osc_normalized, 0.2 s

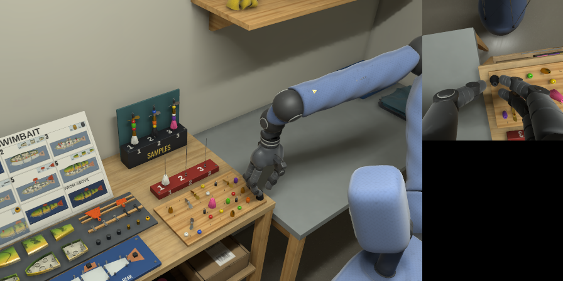R 578 -149 944, 0 0 -100, 14 99 0, 24, tips 0 -24 177, 15 22 178, -15 23 178. Base. Camera -211 671 1937, 65 -49 -59, -57 -82 5

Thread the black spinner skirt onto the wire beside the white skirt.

[0.001, 0.006, -0.050, 0.000, 0.000, 0.000, 0.68, 0.000, 0.000, 0.000, 0.000, 0.000, 0.000, 0.000, 0.000, 0.000, 0.000, 0.000, 0.000]
